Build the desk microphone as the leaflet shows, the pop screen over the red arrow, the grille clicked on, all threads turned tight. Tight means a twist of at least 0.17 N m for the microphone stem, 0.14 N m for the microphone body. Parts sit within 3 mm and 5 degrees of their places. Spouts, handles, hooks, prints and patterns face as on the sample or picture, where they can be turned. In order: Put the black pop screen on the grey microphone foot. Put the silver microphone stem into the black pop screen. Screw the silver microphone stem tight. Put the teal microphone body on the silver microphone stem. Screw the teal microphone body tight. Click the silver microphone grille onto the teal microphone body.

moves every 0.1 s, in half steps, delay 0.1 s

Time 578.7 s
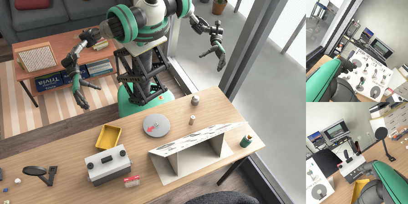C554 R440724422583547470464503407096t515488623i521606624m504606625r487607622l472604602e414728540 L589708474433527431428502570096t515512623i521394624m504394625r487393622l472396602e598740598

hold
B501497498
B503489494
B506477488
B510464483
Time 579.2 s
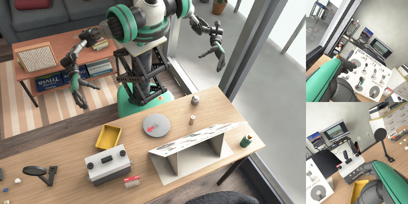C554 R437724421582547468463502407096t515488623i521606624m504606625r487607622l472604602e413728539 L587708472432526431429502570096t515512623i521394624m504394625r487393622l472396602e597740596

B513454477
B515445473
B515439469
B516435467
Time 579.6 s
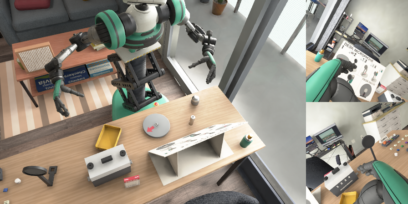C554 R416724409580547463457502410096t515488623i521606624m504606625r487607622l472604602e401728530 L569708449428527436434501575096t515512623i521394624m504394625r487393622l472396602e589740576

B517434466
B517434467
B516436468
B515441470
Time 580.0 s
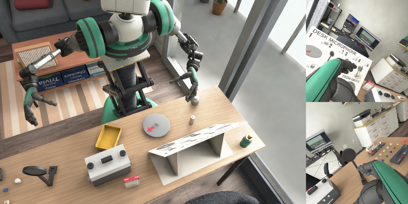C554 R385725395576547456449503414096t515488623i521606624m504606625r487607622l472604602e382728517 L541708420422527443441501581096t515512623i521394624m504394625r487393622l472396602e573740545

B514449474
B511458479
B508469484
B505481490
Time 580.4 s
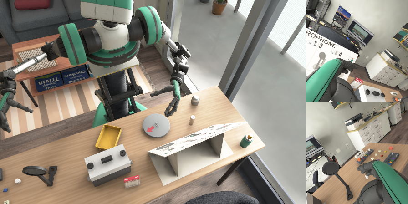C554 R361725387573547451443503418096t515488623i521606624m504606625r487607622l472604602e366728509 L518708401418527449447501585096t515512623i521394624m504394625r487393622l472396602e559740522

B503492496
hold
hold
hold
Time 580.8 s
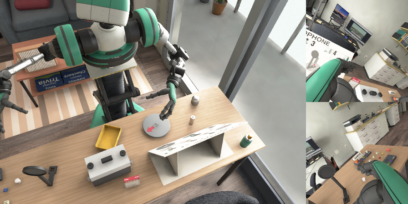C554 R358724386572547450442503419096t515488623i521606624m504606625r487607622l472604602e362728507 L515708398418527450448502586096t515512623i521394624m504394625r487393622l472396602e555740516

hold
hold
hold
Ri501500500r500489501l500498501
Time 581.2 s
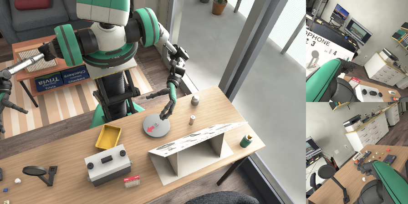C554 R357725386572547450442503419096t515488623i521606624m504606625r487607622l472604602e362728507 L515708398418527450448502586096t515512623i521394624m504394625r487393622l472396602e555740517

Ri502500500m501500500r500458494l502476507
Ri502500500m502500500r502437467l506446496
Rm502500500r503450448l507440468
Rl505463455
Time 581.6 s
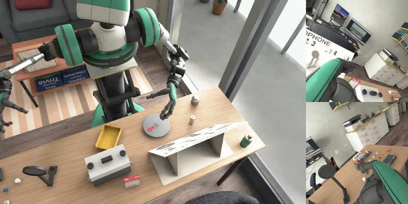C554 R357724386572547450442503419096t515488623i523605624m505606625r489549602l476561605e362728507 L515708398418527450448502586096t515512623i521394624m504394625r487393622l472396602e555740517

Rr501497480l501489465
Rl500500486
Ri500498501r500501495l500501494
R505508485500494500500t500506501i500491501m500494500 L509484494503502497500
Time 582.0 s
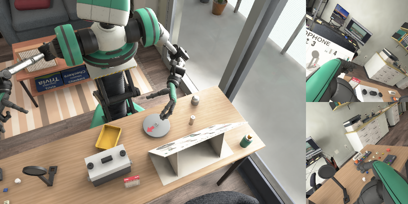C554 R358724386572547450442503419096t515488623i523605624m506606625r490539570l478538562e362728507 L515708398418527450448502586096t515512623i521394624m504394625r487393622l472396602e555740517

R512524461500486500500t500511501i500486501m500488500 L522462485505502491500
R518542432497476499500t500512501i501488500m500488500 L533438474508504484500
R517556415497470499500t500513500i501490500m500488500 L540422465511506478500
R516562407497468499500t500512500i500489500m500488500 L542408459513508478500
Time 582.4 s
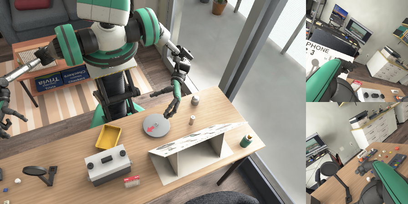C554 R361730377578546458452502412078t515500624i524591625m506594625r490540566l479539560e358730499 L520700395419535453450502587096t515512623i521394624m504394625r487393622l472396602e560735510

R516562405498468501500t500513500i500489500m500488500 L542406459513506478500
R517560404498468501500t500512500i500490500m500488500 L543406461512506476500
R517558403500468500500i500497500m500497500r500500499l500500499 L543406461512506476500
R518556400499468498500t502528495i499487498m500488497r500500497l500500498 L542404459512506476500
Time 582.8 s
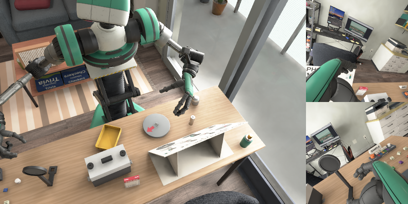C554 R365743359586545478474501403049t515515624i524578626m506579625r490540566l479539560e352734476 L529682387424552461455501589096t515512623i521394624m504394625r487393622l472396602e567719491

R517556398497468499500t500501500i500498500m500497500r499500500l501500500 L542404459512506476500
R517550404498470501500t501510498i499493499m500492499r499500500l501500500 L537412463510506477500
R519542414498474501500t499488502i500505501m500503502r500500502l500500501e518464368 L533422469507504480500
R520534427500478500500m500503501e524456378 L528434473507504484500
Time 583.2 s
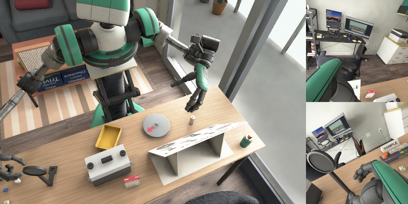C554 R369754340590544498498501400030t516527623i523571625m506572624r490540565l479539559e353731447 L538664380432567470460500591096t515512623i521394624m504394625r487393622l472396602e567699475

R523528445500484500500e534468402 L523444478504502490500
R525520460499490503500m500501500e535482432 L518458482503500492500
R520512479e523494467 L511476491
hold
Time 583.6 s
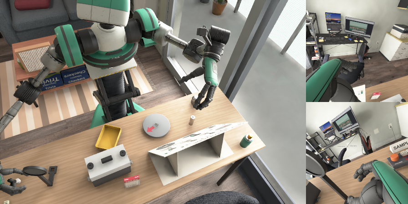C554 R375759330590544508509500400043t515518625i523576626m506576626r490540566l478539559e359725427 L542654375437573473461499592096t515512623i521394624m504394625r487393622l472396602e564685467

hold
hold
hold
hold
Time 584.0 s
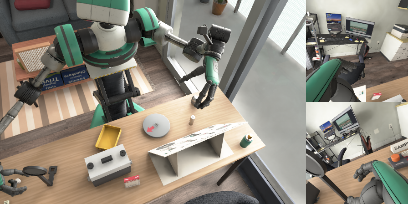C554 R375760330589544508509500400043t515518625i523576626m506576626r490540566l478539559e360725425 L543654376437573473461500592096t515512623i521394624m504394625r487393622l472396602e563684467

hold
hold
R516498508t500503500i500497500m500497500 L503498501
R533498517t501510499i500495499m500495499r500500499l501500499
R544502519t500502500i500498500m500498500r500500499l501500500
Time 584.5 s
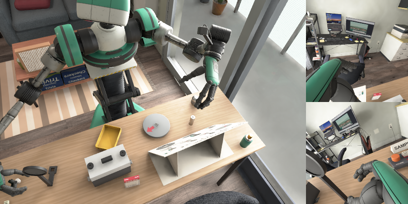C554 R376759330589544508508500400042t515518625i523575626m506575626r490540566l478539559e360725427 L543654375437573473461500592096t515512623i521394624m504394625r487393622l472396602e563684467

R548502511r500501500
R550506506r500500501
R549508504t500499500
R545510503
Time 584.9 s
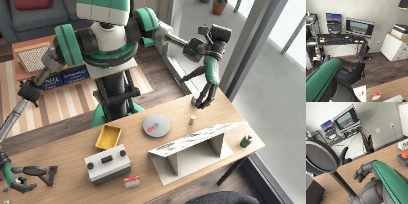C554 R385760333589544507508500400037t515521625i523573626m506573625r490540566l479539559e359731434 L543654376437573473461500592096t515512623i521394624m504394625r487393622l472396602e563684467

R536506503 L498500501
R520504503
R509500501
hold
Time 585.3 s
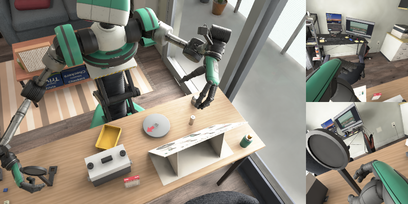C554 R393762333589544507508500400037t515521625i523573626m506573626r490540567l479539559e360733436 L543654375437573473461500592096t515512623i521394624m504394625r487393622l472396602e563684467

hold
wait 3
R499498503
hold
hold
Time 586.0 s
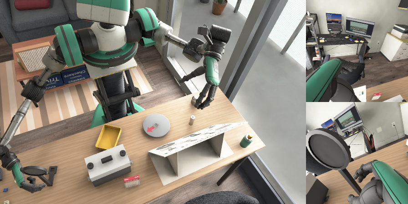C554 R393762334589544507508500400037t515521625i523573626m506573626r490540567l479539559e360733436 L543654375437573473461500592096t515512623i521394624m504394625r487393622l472396602e563684467

hold
Rt500506500i500494500m500495500
hold
Rt500505500i500494500m500494500
Rt500505500i500494500m500494500
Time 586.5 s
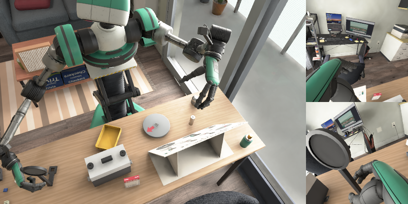C554 R393762334589544507508500400028t515526625i523568626m506569626r490540567l479539559e360733436 L543654375437573473461500592096t515512623i521394624m504394625r487393622l472396602e563684467

Rt500504500i500494500m500494500
Rt500505500i500493500m500494500
Rt500504500i500493500m500494500
Rt500505500i500493500m500494500
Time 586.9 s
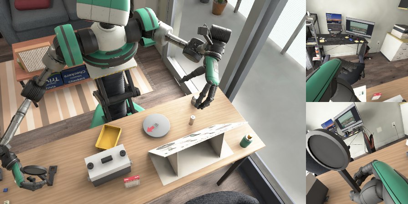C554 R393762334589544507508500400015t515531625i523561626m506561626r490540567l479539559e360733436 L543654375437573473461500592096t515512623i521394624m504394625r487393622l472396602e563684467

Rt500505500i500493500m500494500
R500500500t499500500i500498499m500494500
Rt500505498i499495498m500498498r500500499
Rt501513496i499493497m500496497r500500497l500500498
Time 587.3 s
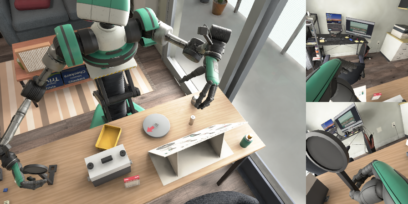C554 R393762334589544507508500400010t515531625i524556626m506556627r490540567l479539559e360733436 L543654375437573473461500592096t515512623i521394624m504394625r487393622l472396602e563684467

Rt502520493i498491497m500494496
Rt502520493m499493496r500500497l501500497
Ri498490496m499492496r500500497
Rr500500497l501500497
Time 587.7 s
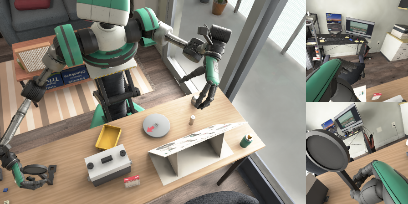C554 R393762334589544507508500400007t515534624i524556626m506556625r490540563l479539557e360733436 L543654375437573473461500592096t515512623i521394624m504394625r487393622l472396602e563684467

Rr500500497
hold
Rr500500497l500500498
R500484500
R500458500e481486506
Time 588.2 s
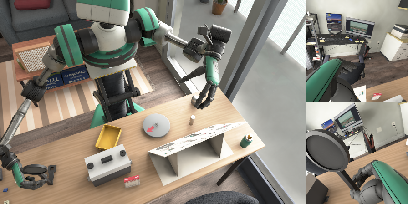C554 R393762334589544507508500400007t515534624i525555626m506556625r490540560l479539554e360733436 L543654375437573473461500592096t515512623i521394624m504394625r487393622l472396602e563684467

R506430500499504498500t502518494r500501498l500501499e473480513
R517414495500508500500
R534406493500512500500
R550408490500516500500r499501499l500501499
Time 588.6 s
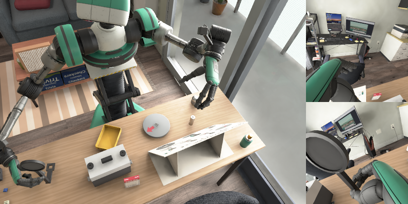C554 R394750333590544505505500400007t515534624i524555626m506556625r491540557l479540552e356730438 L543654375437573473461500592096t515512623i521394624m504394625r487393622l472396602e563684467

R567414490501518497500
R577418493499518498500
R584426500499518498500r500502499l500501499
R590434509500518500500
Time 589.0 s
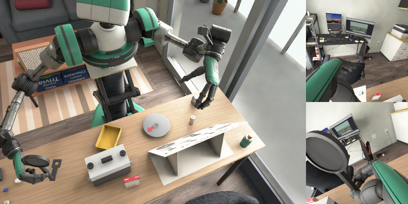C554 R406732330590544494493500400007t515534624i524555626m506556625r490541556l478541551e351725440 L543654375437573473461500592096t515512623i521394624m504394625r487393622l472396602e563684467

R596440517502518499500
R599448527501518497500
R600458535501518497500
R599466542499518498500
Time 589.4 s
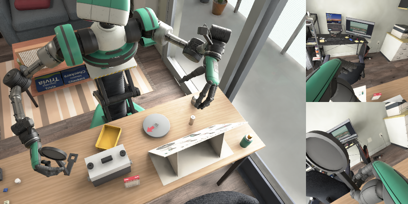C554 R425720333588544483481500402007t515534624i524555626m506556625r490543556l478542550e346716438 L543654375437573473461500592096t515512623i521394624m504394625r487393622l472396602e563684467

R596472545500518500500
R596480550500518500500
R594486557500520500500
R594494561499520498500
